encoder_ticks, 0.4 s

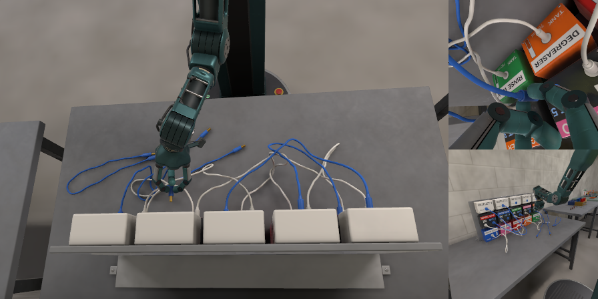R joints 15 24 84 -21 -106 -23, 573 -179 941, 58 -24 -78, 81 23 54, 20, tips 0 29 106, 13 7 152, -10 6 151. Torso joints 775. Base. Camera 769 67 1799, -33 -10 -94, 1 99 -11
2214,2318,3005,1814,840,1787,20,0,29,106,13,7,152,-10,6,151,775,0,0,2048

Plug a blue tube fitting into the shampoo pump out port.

2186,2378,2866,1813,911,1882,17,0,29,106,-9,-5,137,9,-6,138,775,0,0,2048
